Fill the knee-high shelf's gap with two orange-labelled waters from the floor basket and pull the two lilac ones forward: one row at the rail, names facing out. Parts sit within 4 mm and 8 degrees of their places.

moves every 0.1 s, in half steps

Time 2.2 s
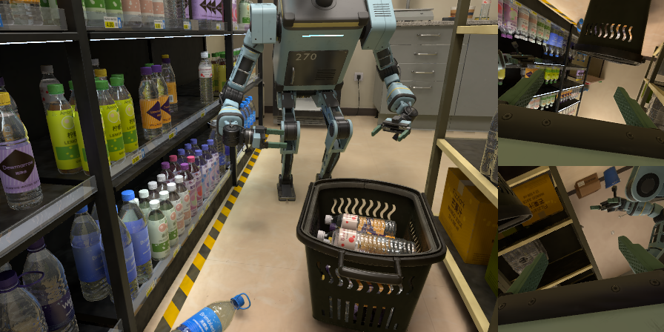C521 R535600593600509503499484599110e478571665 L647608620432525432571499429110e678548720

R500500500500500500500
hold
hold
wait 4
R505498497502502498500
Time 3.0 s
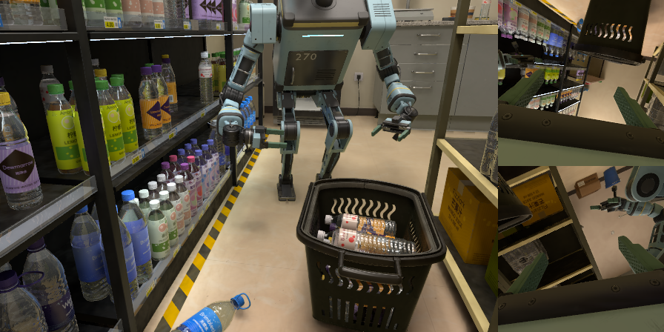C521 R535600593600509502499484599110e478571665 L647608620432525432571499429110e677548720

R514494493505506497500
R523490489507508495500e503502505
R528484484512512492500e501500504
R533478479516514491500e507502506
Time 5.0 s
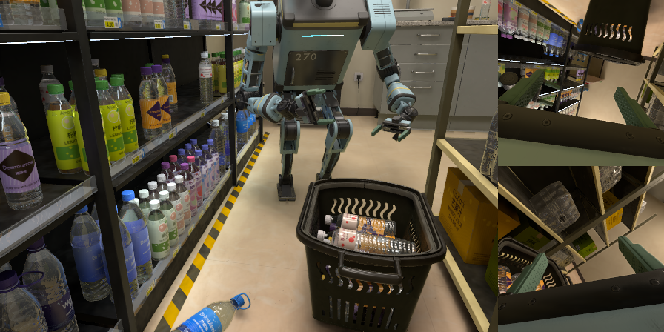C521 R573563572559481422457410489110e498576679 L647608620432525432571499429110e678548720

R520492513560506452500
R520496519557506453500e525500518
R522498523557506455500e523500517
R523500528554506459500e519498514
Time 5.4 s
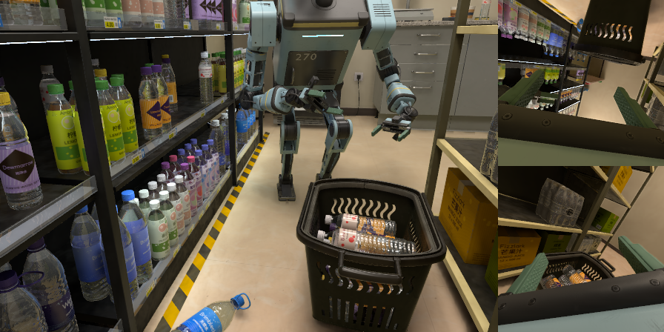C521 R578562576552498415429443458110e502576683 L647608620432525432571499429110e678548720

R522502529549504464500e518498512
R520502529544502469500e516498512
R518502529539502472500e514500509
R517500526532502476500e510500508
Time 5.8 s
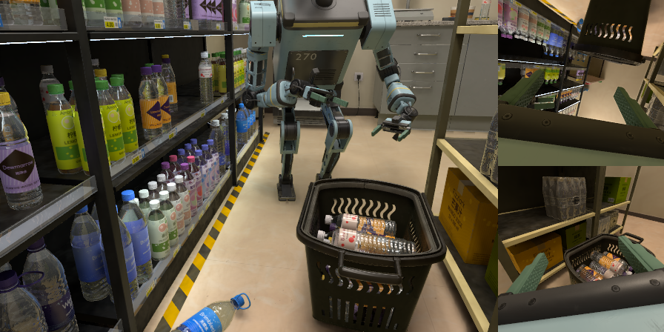C521 R582562582551514415418479447110e506575686 L647608620432525432571499429110e678548720

R515500524527500481500e509498506
R512500519522500484500e507498504
R507500514515500489500
R505500507510500494500
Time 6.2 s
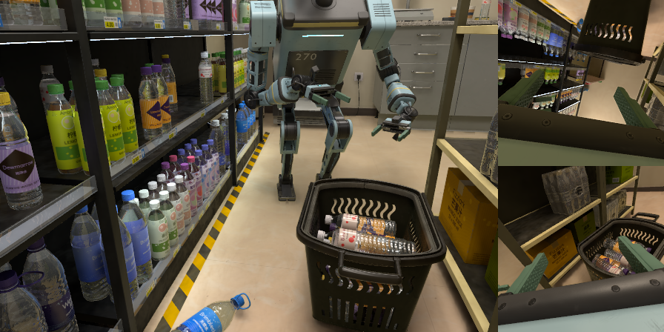C521 R585562587553521418416499445110e508575687 L647608620432525432571499429110e677548720

R502500502
hold
hold
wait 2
L498500498502498502500
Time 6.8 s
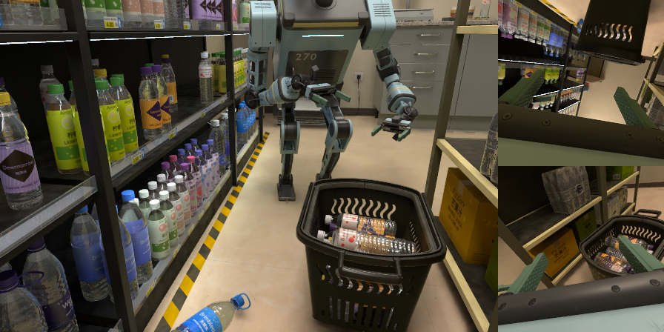C521 R585562587554523419416500445110e508575687 L647608620432525432571499429110e677548720

L497500493505496505500
L496498489507492508500
L497498485510490510500e492506500
L496498483512488511500e490508500
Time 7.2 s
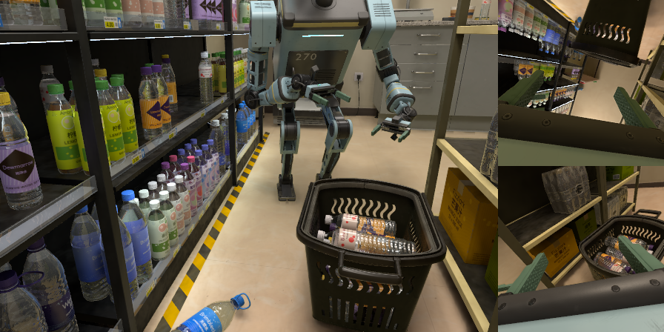C521 R585562587554523419416500445110e508575687 L646608618434525429574506433110e677549720

L496496479513486515500e492508498
L495496476517482518500e490508498
L496494472518480520500e488508497
L494494470517478524500e486510497
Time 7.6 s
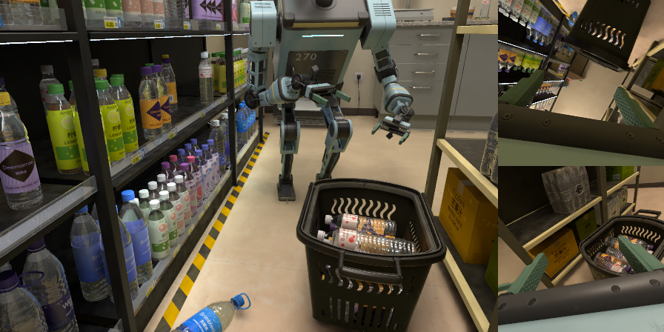C521 R585562587554522419416500445110e508575687 L645607612440525424580524445110e675551719

L495492468519478527500e486512497
L493490466520476531500e484514497
L496486464519472535500e484512497
L498484463520470537500e482512496
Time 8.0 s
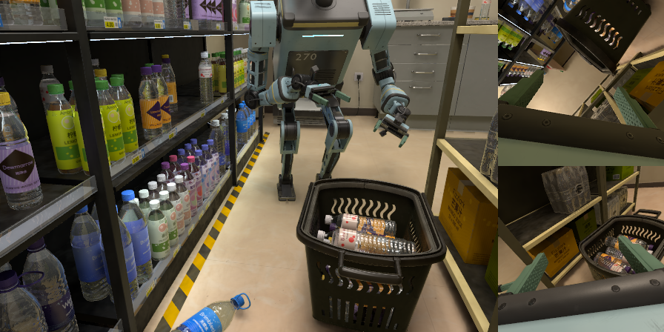C521 R585562587554523419416500445110e508575687 L644605605449523417580549465110e672553718

L498482461520468539500e480514496
L498480461519468543500e480516496
L498478461518468547500e481514494
L500476461516466551500e479514493
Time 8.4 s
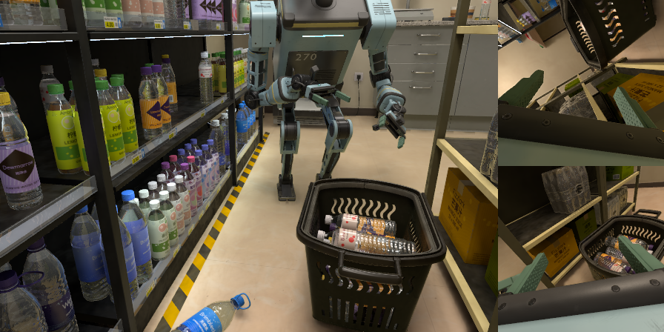C521 R585562587554523419416500445110e508575687 L644600596462522410564576491110e668556717

L502474464515464554500e477516493
L506472464512466556500e477516493
L505468466510466557500e477514493
L507466469508466557500e477514491
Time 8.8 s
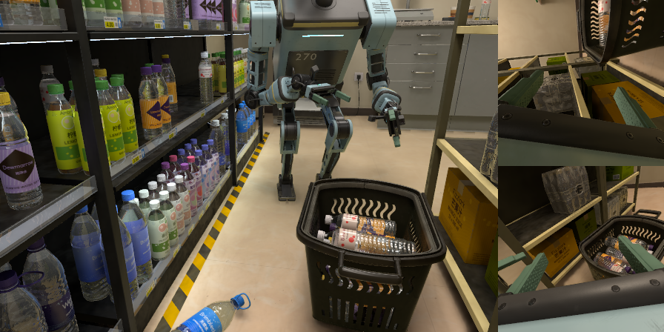C521 R585562587554522419416500445110e508575687 L644594589478517404527596511110e663560715

L508466471505466561500
L510466474503466562500
L509464475501466562500e480514489
L511466478499468561500e484512488
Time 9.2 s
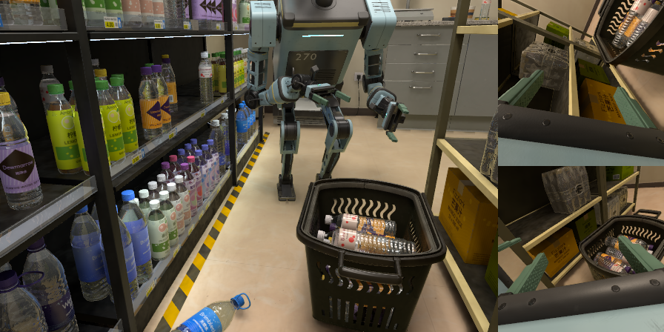C521 R585562587554523419416500445110e508575687 L646586583496514401478596515110e658563713

L512464482495468560500e480512489
L513466487493470560500e478512489
L513466488491472559500e480512489
L514468491491472558500e480512489
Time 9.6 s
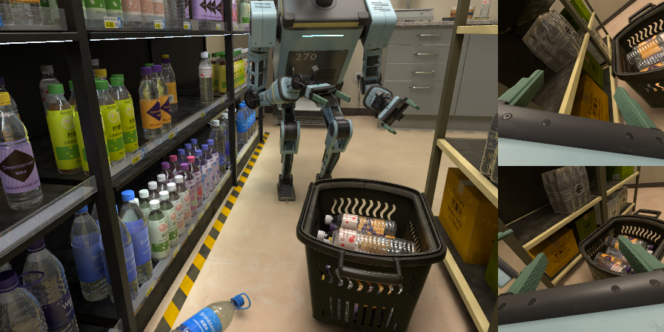C521 R585562587554523419416500445110e508575687 L649579580512511401436577500110e654565711

L514470493490474553500e480510489
L511472494489476551500e480508489
L511474496488478546500e482508490
L513476499486480544500e486508491
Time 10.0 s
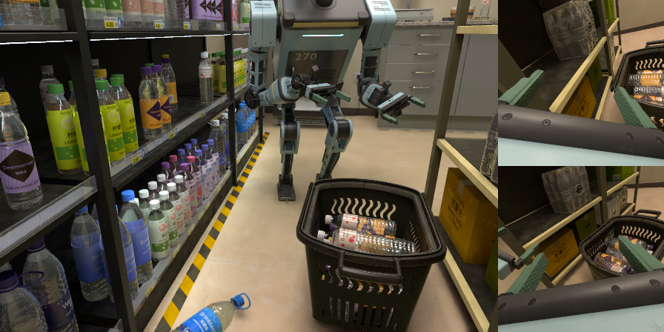C521 R585562587554522419416500445110e508575687 L652572578526510404413546481110e650567708

L512480501487480540500e487506493
L510480502488482536500e487506493
L508482502489486532500e487506493
L508488502490488528500e489504494
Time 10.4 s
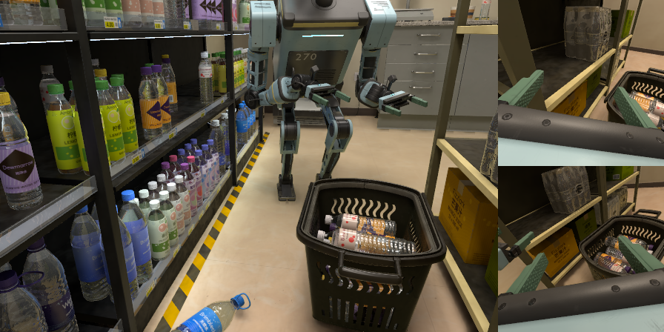C521 R585562587554523419416500445110e508575687 L654568579535510407407518467110e647569707

L505488503491488523500e491502494
L503490503492490517500e493502494
L504494501495494513500e495502497
L502496500496496509500
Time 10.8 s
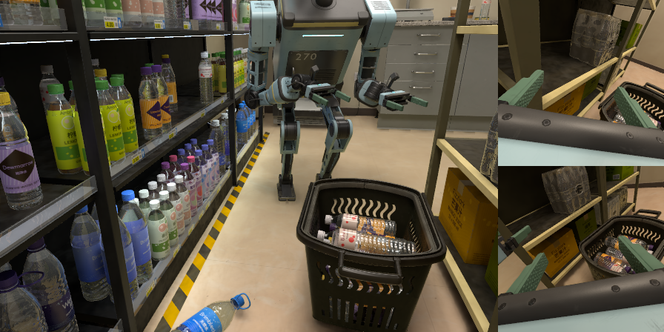C521 R585562587554522419416500445110e508575687 L655566579540510409408502460110e645569706

L502498500
hold
hold
hold
B500501498
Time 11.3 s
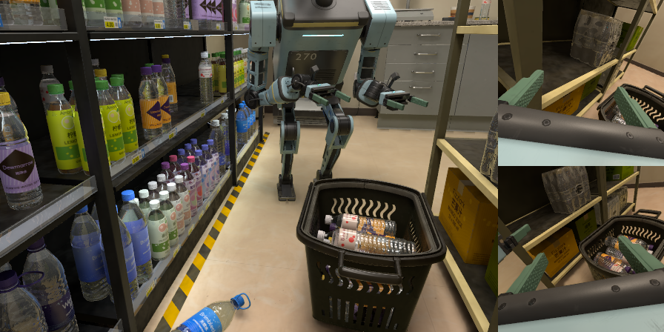C521 R585562587554523419416500445110e508575687 L656566579541510409409500459110e644569706

B500502492
B501503486
B501504480
L500500500 B501506473
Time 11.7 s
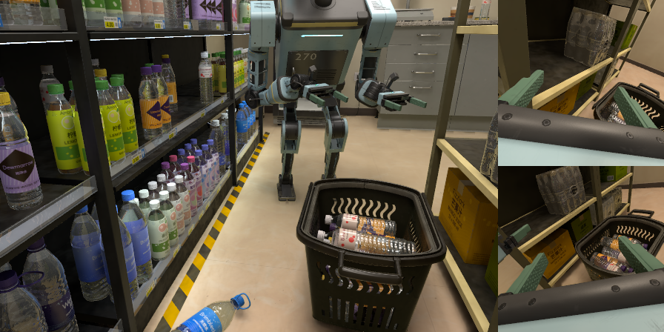C521 R582562586550523417414500448110e509575689 L652566576538510408407500462110e646569703

B502507467
B502509461
B503510455
B503511450
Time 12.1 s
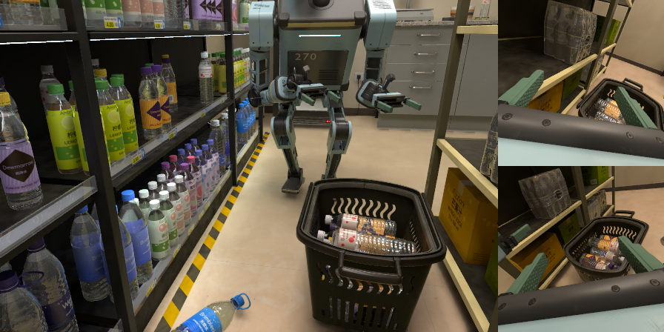C521 R571562585539522411408500460110e512575696 L640566566525510404403500475110e650569694

B503512446
B503513441
B504514435
B504515431
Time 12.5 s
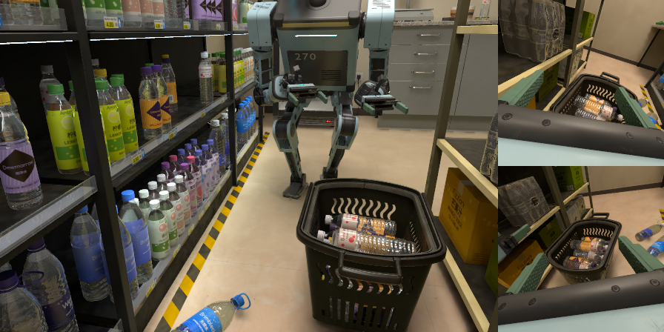C521 R557562587522523405402500478110e519575706 L620566555507510401400500493110e654569679

B504516428
B504516426
B505517422
B505517420
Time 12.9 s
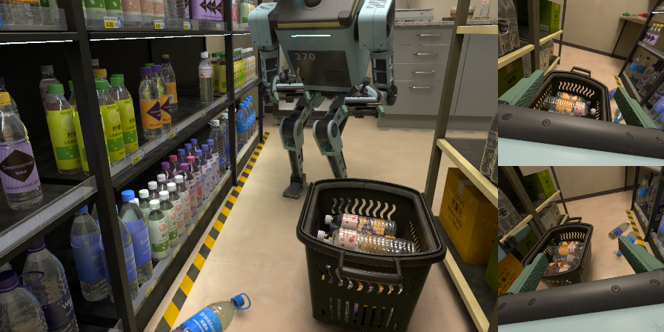C521 R539562592499523403400500501110e529575716 L594566546484510402401500516110e655569660

B505518418
B505518417
B506518416
B506519415
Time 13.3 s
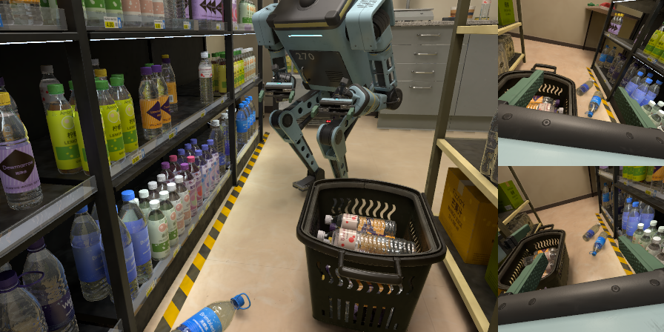C521 R524562600478522405403500523110e544575725 L568566543463510408407500538110e651569639

B505519414
B505518415
B505518417
B505518418
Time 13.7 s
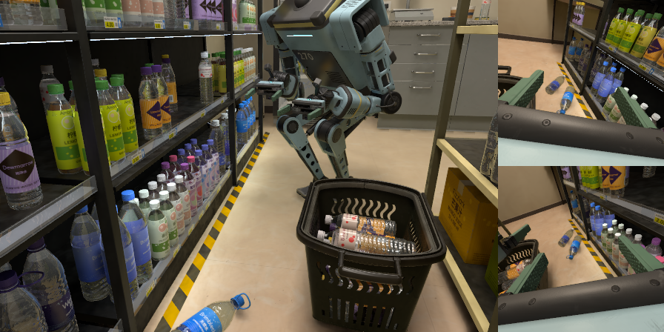C521 R508562616452523415413500550110e560575729 L533566549438510422422500563110e642569619

B505518420
B505517423
B505516425
B504515428
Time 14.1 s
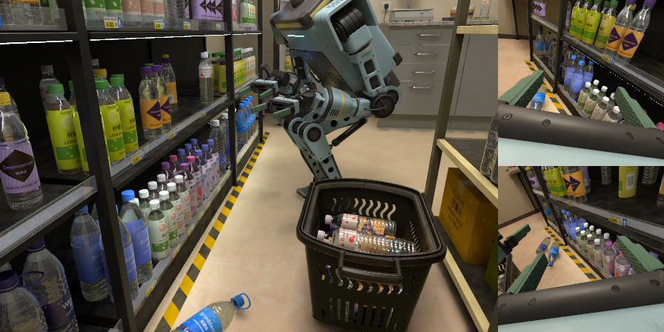C521 R498562631434523429427500568110e576575730 L508566561422510439438500579110e630569603

B504515432
B504514437
B504513441
B503512445
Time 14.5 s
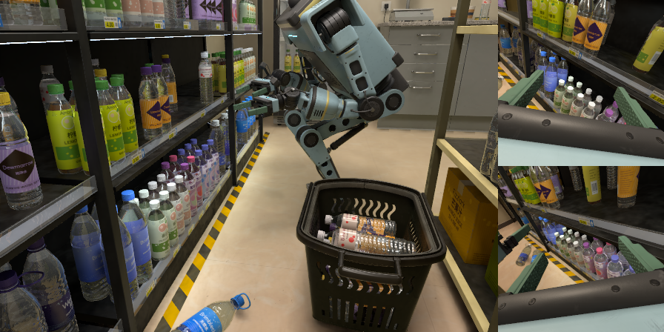C521 R493562645421523443441500581110e588575727 L489566574411510455454500589110e617569593

B502511450
B502509457
B502508462
B502507467
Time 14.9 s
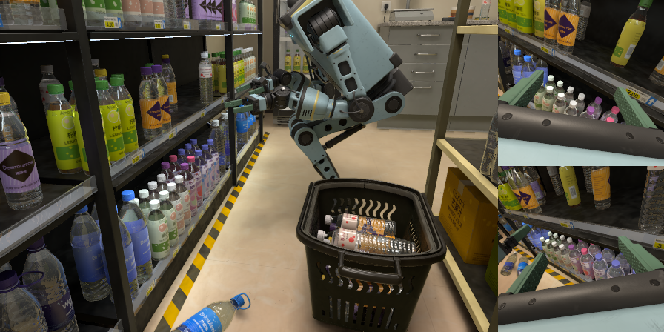C521 R492562655415523453452500588110e597575724 L478566585406510466466500594110e606569587

B501506474
B501505480
B501503487
B501501493
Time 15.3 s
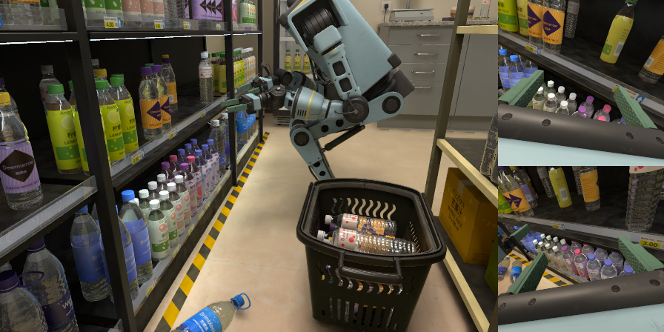C521 R491562659412523458457500590110e601575722 L474566590405510471471500596110e601569585

hold
hold
hold
L496490494500496500460
L491478485500492502460
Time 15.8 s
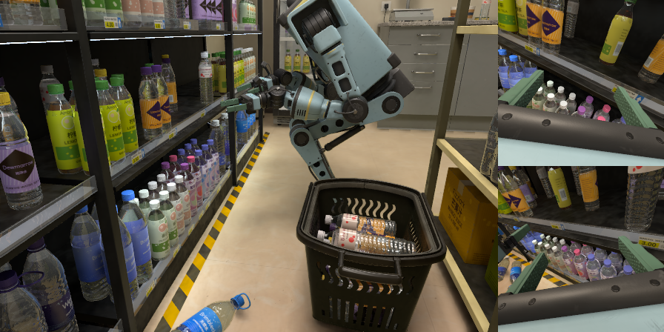C521 R491562660412523458457500590110e601575722 L474566590405510471471500596110e601570585

L482460470498486504460
L475442458496480506464
L470426447496474506500
L467416441496470506500e414530519
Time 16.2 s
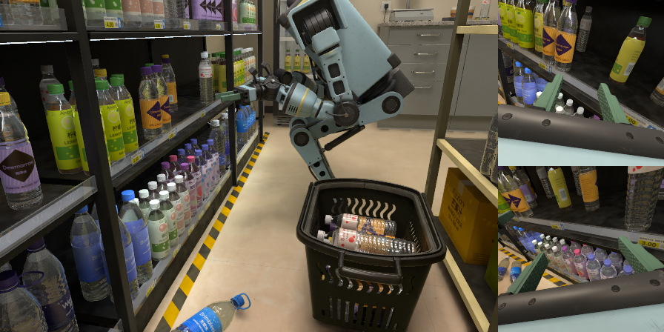C521 R491562660412523458457500590110e601575722 L469553581410506457457501590054e591574588

L465412439495468508500e400528520
L465414439495470508500
L465416441497470508500
L462422445498472506500
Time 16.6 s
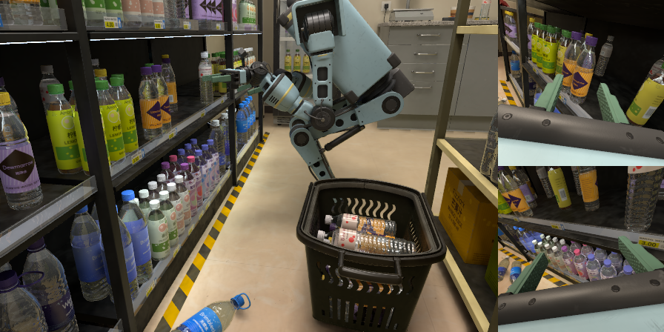C521 R491562660412523458457500590110e601575722 L462535568422500438438501578054e568579592

L453436458498476506500
L442452471498482504500
L427472488e409484505
L418488501e422482500
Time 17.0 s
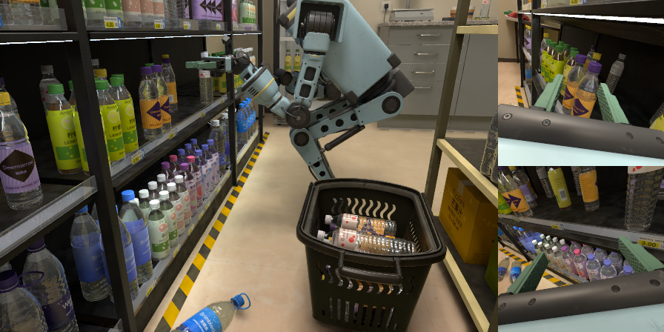C521 R491562660412522458457500590110e601575722 L449524562431497428428500569054e546577596

L411496507e428480502
L409500507e430476502
L409500503
L414502497
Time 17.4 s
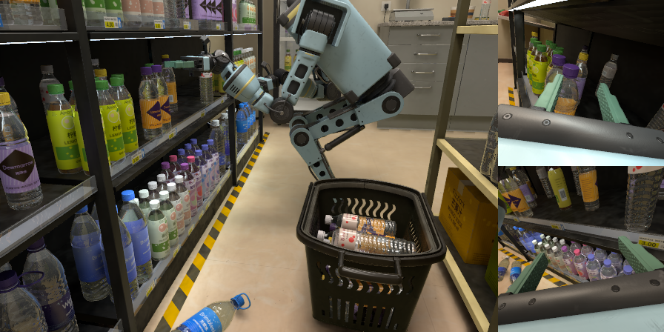C521 R491562660412523458457500590110e601575722 L430523563431497428428500569054e530571596

L418502493500500500500
L423502490
L431500488500498500500
L441500485
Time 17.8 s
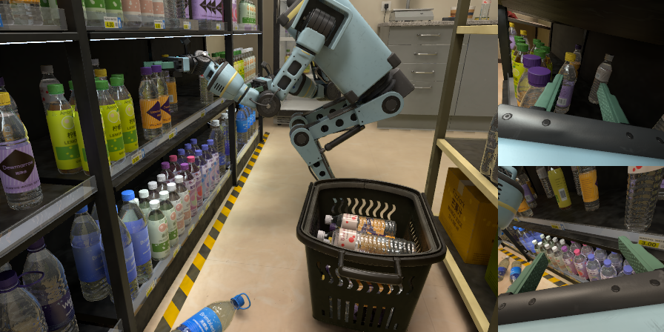C521 R491562660412523458457500590110e601575722 L413523561432497427427500568054e517564596

L449502480500496500500
L456502474500494500500
L460500471500494500500
L467500467500492500500
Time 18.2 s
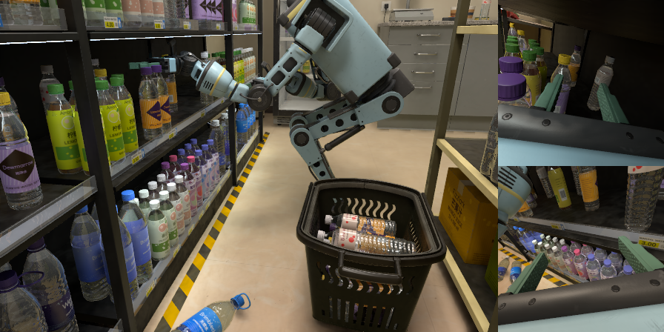C521 R491562660412523458457500590110e601575722 L402523556435496424424500565054e509558594

L469500461500490500500
L473500460500490500500
L479500462502490500500
L484500471502492500500
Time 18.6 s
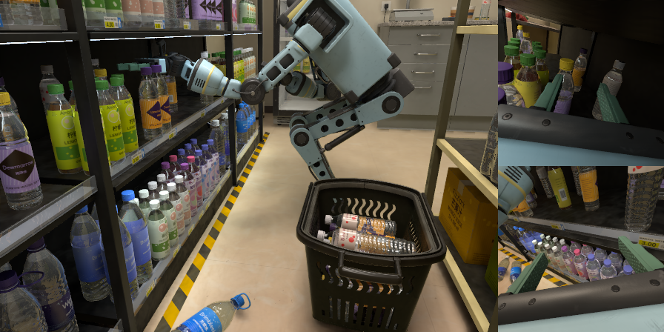C521 R491562660412523458457500590110e601575722 L397522547441496419419500559054e502552592

L489500481500496500500
L495500490
L498500496500498500500
L500500500
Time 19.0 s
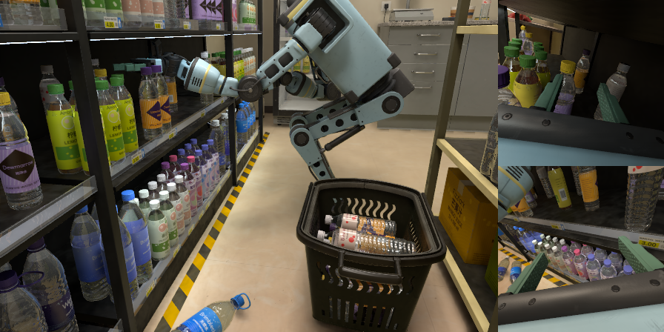C521 R491562660412523458457500590110e601575722 L395522544443496418418500557054e500549591

hold
hold
L496500496
L493498491500502500500
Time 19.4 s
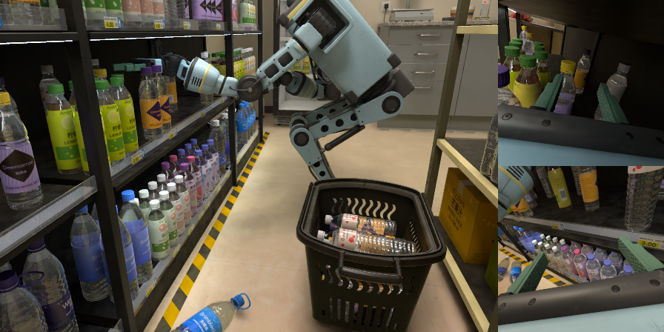C521 R491562660412523458457500590110e601575722 L395523544443496418418500557054e500549591

L487496481
L482496472500502500500
L477496466
L475498460500498498500
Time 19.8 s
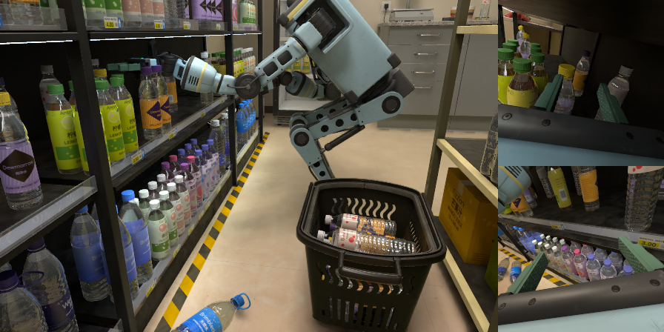C521 R491562660412523458457500590110e601575722 L391522539442496419419500558054e498546587

L479498460500494500500
L487500463500492500500
L497504466500492500500
L505508464500494500500
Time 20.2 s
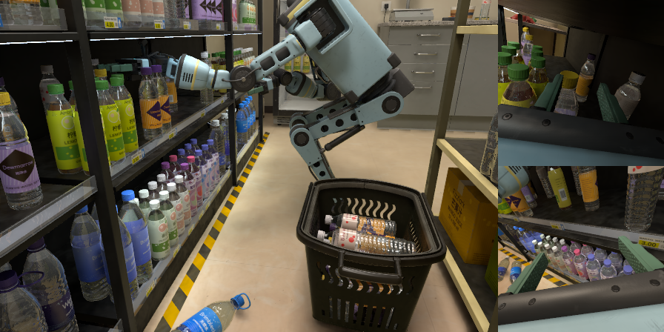C521 R491562660412523458457500590110e601575722 L388521531446496416416500554054e493539584

L505510460500494500500
L501510458
L493504461500498500500
L487500465
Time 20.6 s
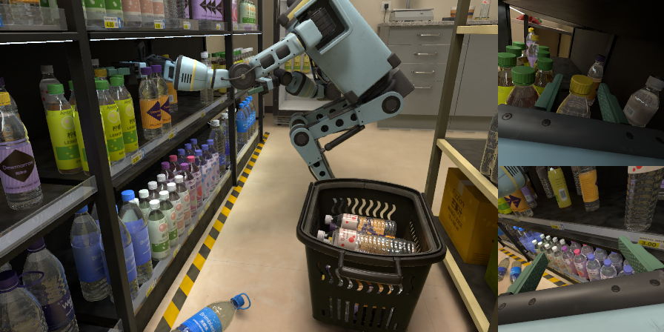C521 R491562660412523458457500590110e601575722 L388523522449496414414500551054e492536580

L486500477
L491500487
L496500496
hold
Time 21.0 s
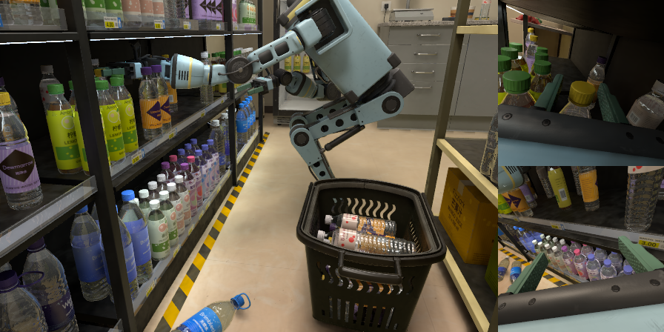C521 R491562660412523458457500590110e601575722 L386523518449496414414500551054e490531578

L500502500502500500460
L498500500502500500460
L500500500500500500460
L500500500500500500467
